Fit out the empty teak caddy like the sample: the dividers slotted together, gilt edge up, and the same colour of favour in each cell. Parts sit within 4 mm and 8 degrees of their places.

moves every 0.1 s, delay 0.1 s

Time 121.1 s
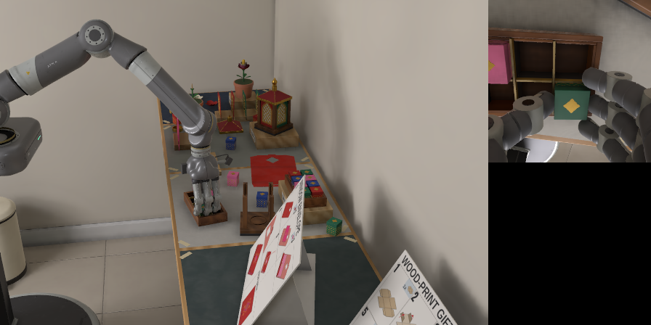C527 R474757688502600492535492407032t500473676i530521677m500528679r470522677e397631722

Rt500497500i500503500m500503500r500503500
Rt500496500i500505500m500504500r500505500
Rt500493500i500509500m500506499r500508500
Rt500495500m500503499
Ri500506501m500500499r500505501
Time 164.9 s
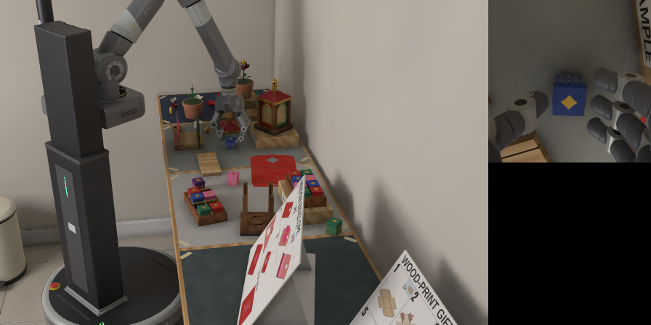C527 R493758824503600500598497480044t500465676i530532678m500533678r470532678e439605831

R500501500
hold
hold
Rt500503500i500498500m500497500r500497500
R500500500t500505500i500496500m500495500r500495500
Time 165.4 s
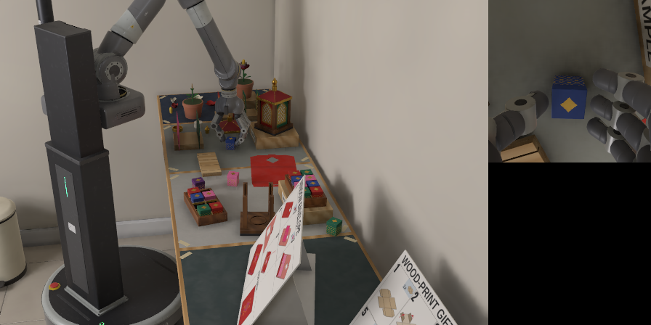C527 R493759824503600500598497480043t500466676i530532678m500532678r470532678e439605830

R500501500499501500500r500495500
Rt500505500i500496500m500495500r500495500
Rt500505500i500496500m500495500r500496500
Rt500501500i500496500m500500501
Rt500502499i500501500m500499499r500500499
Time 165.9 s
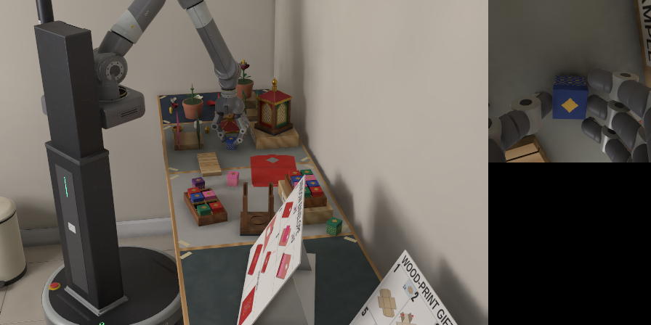C527 R493759824503600499598497479034t500471676i530526678m500528679r470525678e439606831

Rt500505498i500501500m500497499r500499499
R500498500t500506498i500500499r500498499
R499488498t500506499i500498500m500495499
R499477495t500505499
R498470484500498500500m500494498
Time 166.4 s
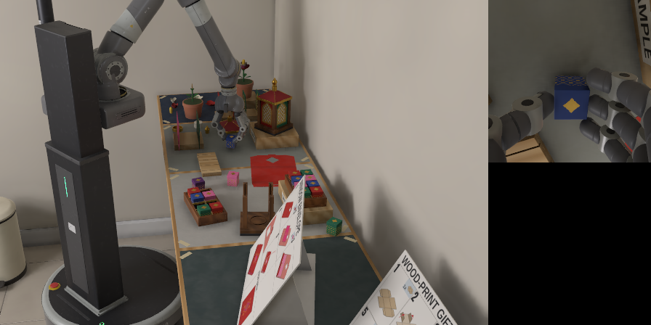C527 R493755824503600499598496479032t500473675i530525677m500528678r470523677e437604831

R497469472500497500500t500505499i500499500m500493498r500498500
R496475460500496500500
R494484453500494500500
R494492451500493500500
R494497449499493500500
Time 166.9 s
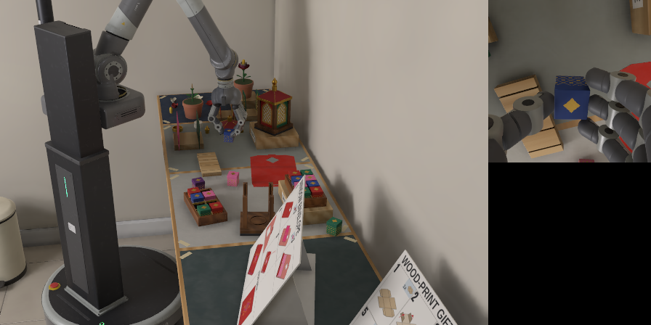C527 R490742804504600500599496487032t500473675i530524677m500528678r470521677e430594818

R495499448499493500500
R494500449499493500500
R494500449499493500500
R494500449500492500500
R495500449500493500500
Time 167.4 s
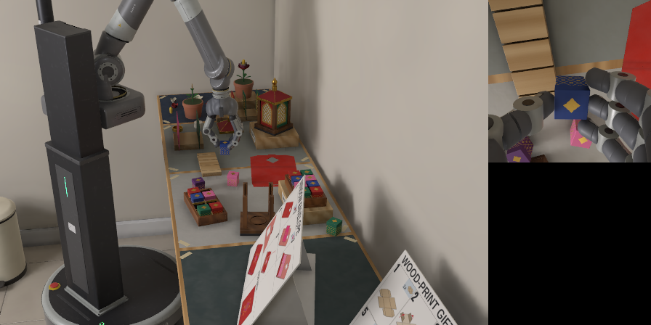C527 R487742775505600500600495502032t500473676i530524677m500528678r470521677e432592803

R495500449499493500500
R494500449499493500500
R494500449499493500500
R494500449499493499500
R494500449500493499500e504506474
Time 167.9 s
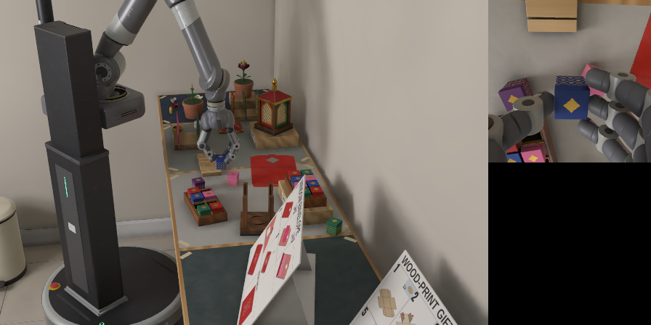C527 R485742746505600500599495516032t500473676i530524677m500528678r470521677e435594786

R494500449500493500500
R494500449499493500500
R494499451499493499500
R494500454500494499500
R495501459500495500500
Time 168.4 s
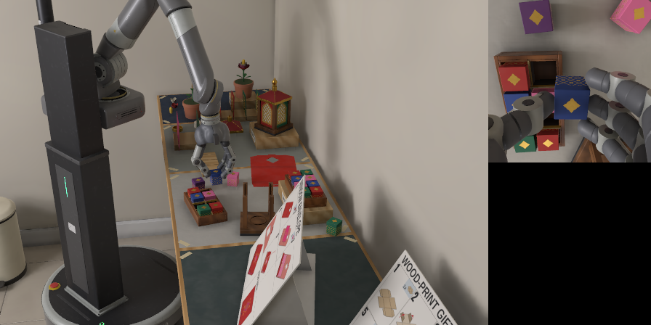C527 R482742718506600501595494529032t500473676i530524677m500528678r470521677e437598771

R496502465499496500500
R497503472
R498504479500499500500
R498506486
R499507493
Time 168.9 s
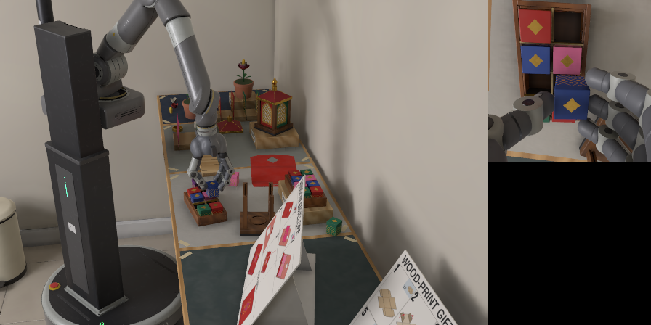C527 R480744701505600501594494535032t500473676i530524677m500528678r470521677e439604758

R500504498499500499500
hold
hold
hold
R499504500
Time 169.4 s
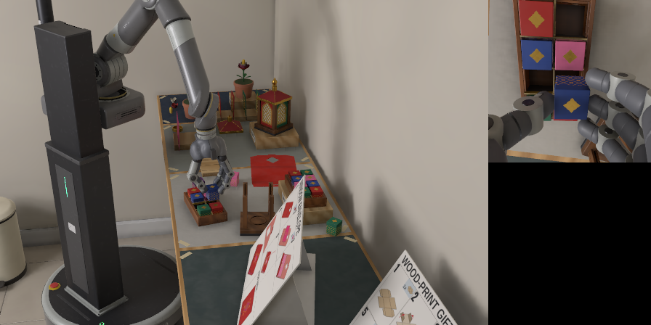C527 R480745700506600501594494535032t500473676i530524677m500528678r470521677e439605758

R499507500501500500500
R499509500i500499500m500492498
R500508500
R500508500
R500508500
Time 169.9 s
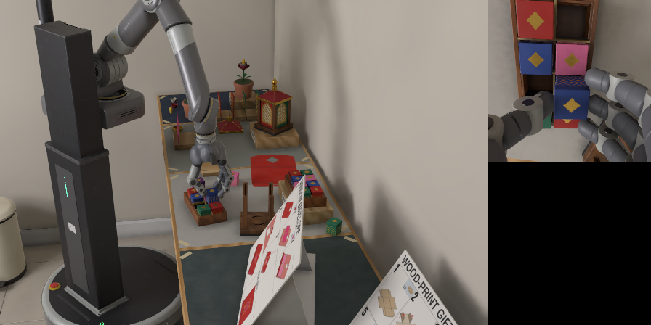C527 R480749700506600502594494535032t500473676i530524677m500528678r470521677e441607756

R500508500
R500508500
hold
hold
hold
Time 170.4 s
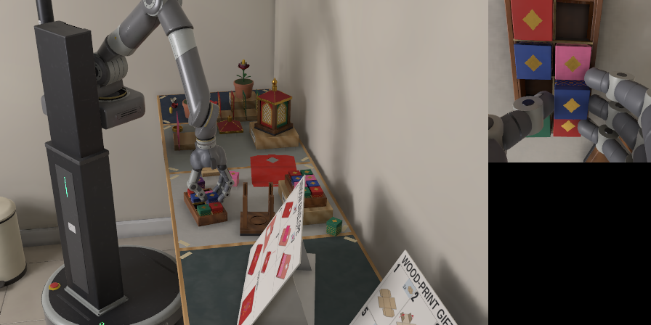C527 R480753700506600502594494535032t500473676i530523677m500528678r470521677e442609754

hold
Rt500502499m500496499
R500499500t500501500m500499500
Rt500498500i500502500m500502500r500502500
R500498500t500497500i500503500m500503500r500503500
Rt500496500i500505500m500504500r500505500
Rt500494500i500507500m500505500r500508500
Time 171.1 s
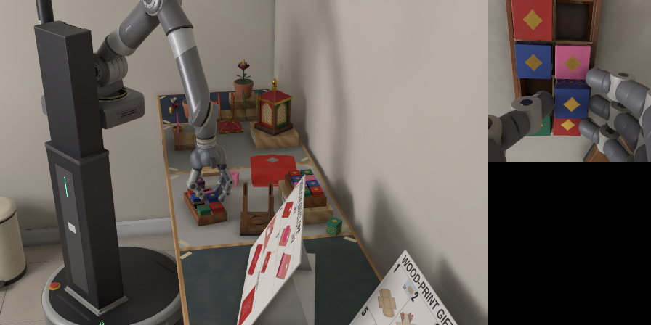C527 R480752700506600502594494535038t500470676i530526677m500531678r470524677e442609754

Rm500502500r500508501
Rm500500499
R500499502
R502493509500501500500i500501501m500499500r500502500
R506486518500504500500
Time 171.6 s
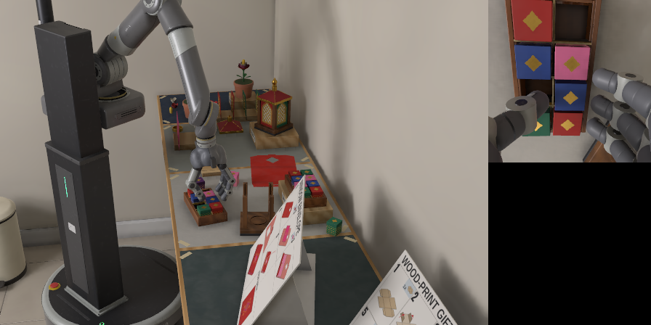C527 R480752701506600502594494534044t500466676i530532678m500533678r470531678e442608755

R511487531500509501500r500501500
R514493541500514501500
R517498546500517501500
R517499548500518501500
R516500547500518501500
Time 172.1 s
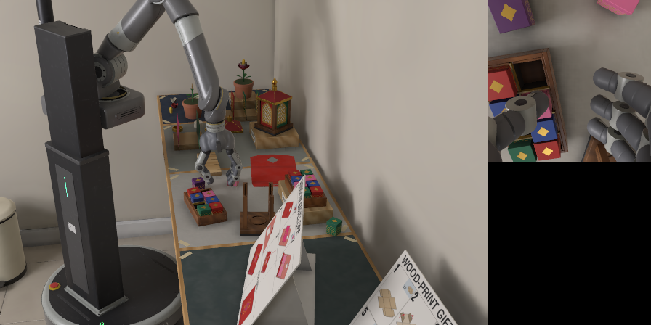C527 R487747721506600500599494511044t500466676i530532678m500533678r470532678e443603769

R516500545501517501500
R514501540501515501500
R512502534500513501500
R510503528500509501500e507504523
R508504523501506500500e506504517
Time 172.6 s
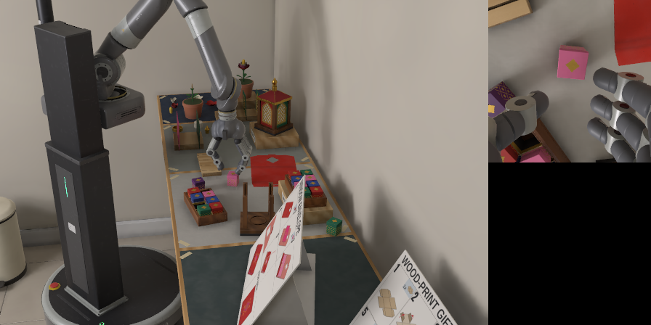C527 R495748745503600499598496481044t500466676i530532678m500533678r470532678e447603790

R505506514501504500500e505504509
R502507507
R501505503
hold
hold
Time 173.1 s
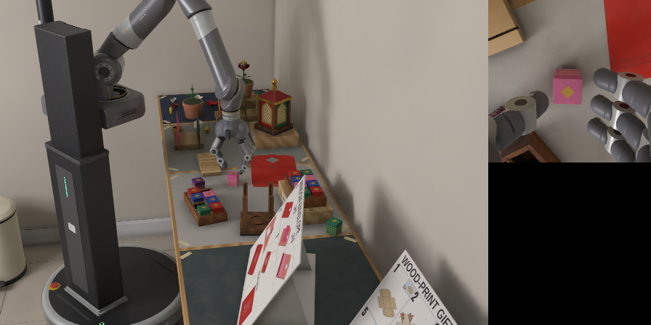C527 R497751749503600499597497477044t500466676i530532678m500533678r470532678e449604792

hold
R499507500
R499514500
R500515500500499500500
R500512500
R500509500
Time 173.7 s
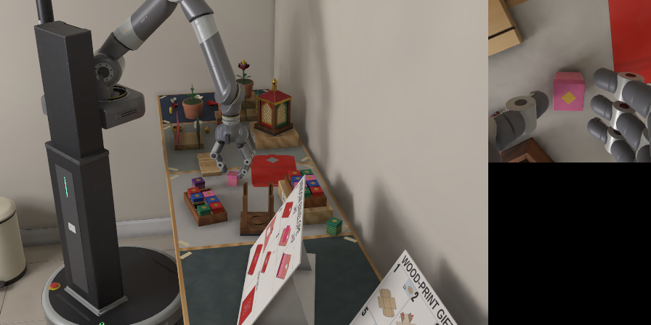C527 R496756750503600500598497478044t500466676i530532678m500533678r470532678e453608790

R500506500
R500503501
hold
R500500500
hold
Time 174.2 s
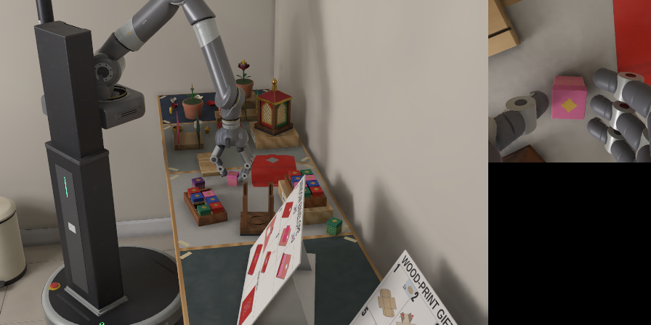C527 R496758749503600500598497478044t500466676i530532678m500533678r470532678e454609790

Rt500504500i500495500m500495500r500496500
R500500500t500505500i500494500
R500501500i500494500m500495500r500496500
R500501500499500500500t500505500i500495500m500495500r500496500
Rt500504500m500496500r500496500
Rt500501499i500499499m500499499r500501500
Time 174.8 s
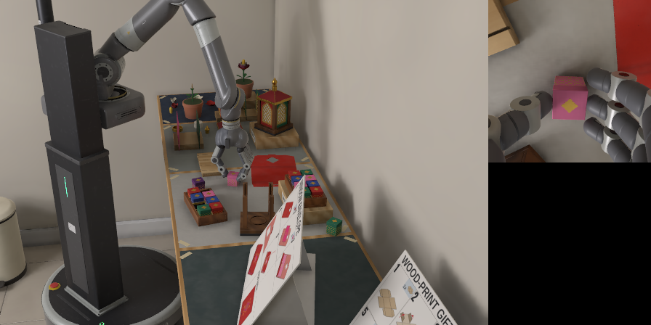C527 R496759749503600499598497478033t500471676i530525678m500527679r470526678e454609790

Rt500504499i500498499m500498499r500500499
Rt500506498i500498499m500496499r500499500
Rm500496499
R500498500i500498500m500494499r500498500
R499488498t500505499i500498500r500498500
R497476495
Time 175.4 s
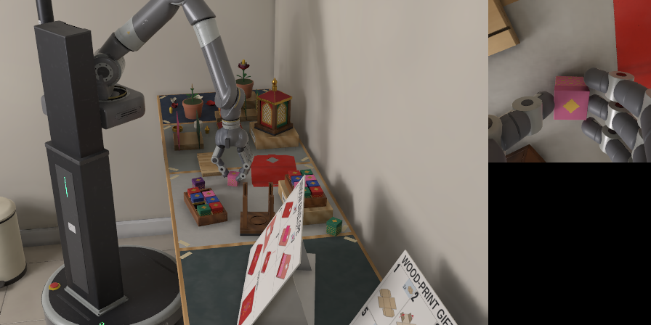C527 R496758749503600499598496478032t500473675i530523677m500528678r470525678e454609790

R491468485500496500500i500498500m500493498
R486468472500491500500t500505499m500492498r500499500
R481476461500487499500
R477485455500485499500
R476493453500484500500
